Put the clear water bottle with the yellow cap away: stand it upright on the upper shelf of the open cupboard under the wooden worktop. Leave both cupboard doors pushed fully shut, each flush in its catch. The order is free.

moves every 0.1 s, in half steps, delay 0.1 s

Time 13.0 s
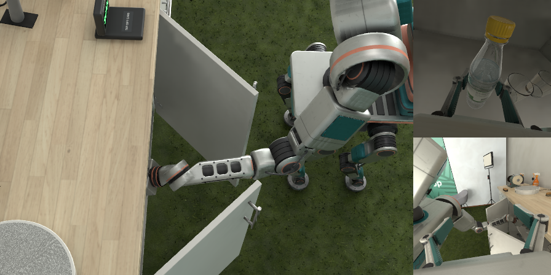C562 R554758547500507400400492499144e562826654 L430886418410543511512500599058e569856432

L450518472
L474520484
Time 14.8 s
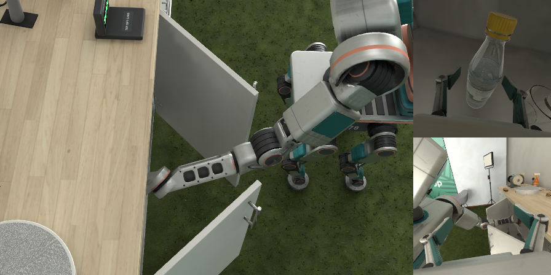C562 R554758547500507400400492499144e562826654 L422892414410543507507500600105e561849432

L515496498e517518505
L545492497e551546503
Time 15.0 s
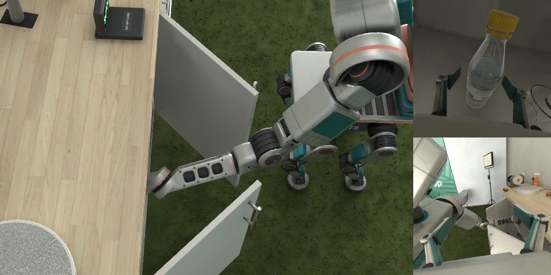C562 R554758547500507400400492499144e562826654 L422892414410543507507500600105e561849432

L577490494
L598484492
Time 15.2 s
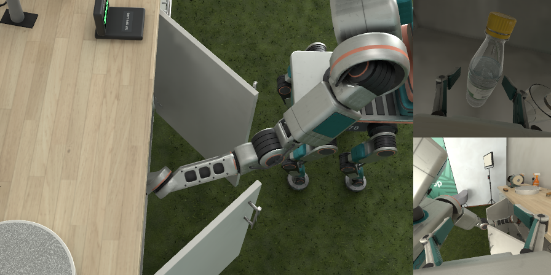C562 R554758547500507400400492499144e562826654 L426892414410543507507500600105e567855433

L607480491
L607482493
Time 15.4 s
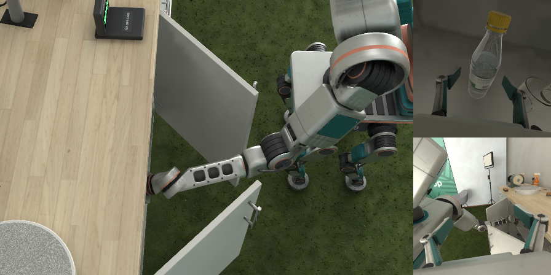C562 R554758547500507400400492499144e562826654 L433890413410543506507500600105e576861431

L587486495
L555490498
